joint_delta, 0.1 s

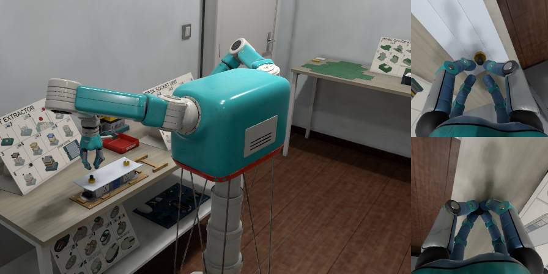R joints 91 56 -124 107 86 -41 88, 406 -284 28, 0 0 -100, 94 -34 0, 9, tips 0 -11 123, 10 0 123, 0 11 123, -11 0 123. L joints 91 81 -107 121 -90 62 -104, 376 348 137, 0 2 -100, -94 -34 -1, 21, tips 0 17 123, 17 0 123, 0 -17 124, -17 0 123. Torso joints 485. Base. Camera -849 1152 912, 59 -70 -41, -75 -66 4

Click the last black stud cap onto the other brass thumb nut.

R542480519512543468505491t500509495i486500492m500485492r515500492 L545521531531548546483499t500500500i500500500m500500500r500500500 T501 B500500500
